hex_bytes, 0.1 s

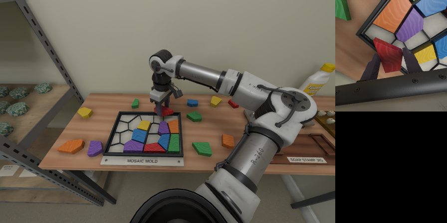R -20 420 431, 0 100 0, -54 0 -84, 49. Base. Camera 502, 0 71 70, 100 0 0

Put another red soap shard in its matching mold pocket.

68E88E8167F87F96CA94F800800800
